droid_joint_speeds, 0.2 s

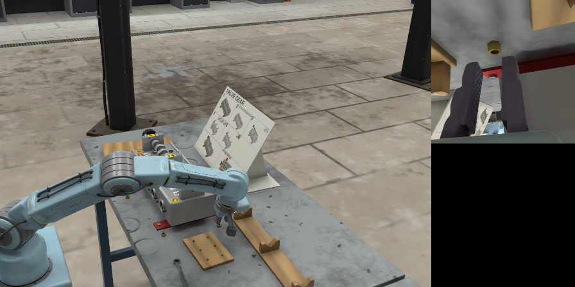R joints 41 54 38 67 -31 87 -127, 647 -168 45, -1 42 -91, -100 0 1, 20. Torso joints 438. Base. Camera 83 -1295 922, 39 81 -43, 90 -43 1

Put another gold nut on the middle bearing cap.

[-0.01, -0.01, 0.01, 0.08, 0.04, -0.10, 0.07, 0.73, 0.000, 0.000, 0.000, 0.00]
